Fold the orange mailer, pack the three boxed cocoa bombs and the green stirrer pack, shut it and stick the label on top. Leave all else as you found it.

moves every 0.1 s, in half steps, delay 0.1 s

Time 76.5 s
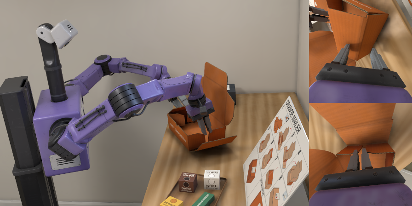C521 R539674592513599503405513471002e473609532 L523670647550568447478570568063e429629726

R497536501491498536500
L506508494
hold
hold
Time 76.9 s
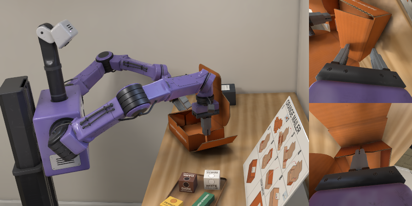C521 R538675592499600500405499470002e476612538 L524670645551571451477566572064e431626724

hold
hold
L506512490520498502500e519484479
L507518481541494505494
L508522479559492506500
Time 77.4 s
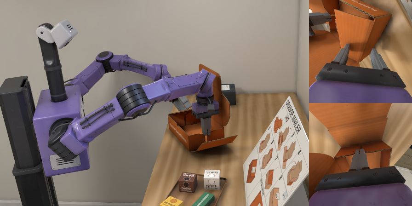C521 R538675593499600500405499470002e476612538 L524670645551573454477563574064e433624721

R502534497 L508524486568492507491
L506522497569492505500
L507522500567494504496e537440408
Re508516498 L506524501562494501500e532454412
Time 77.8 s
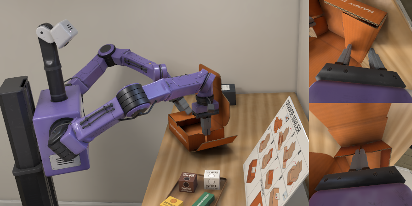C521 R538675593499600500405499470002e476612539 L524672642550584481472536589052e438614711

L506528501556496500496
L506534506548498498500
L505540507536500498495
L504542509525500501500
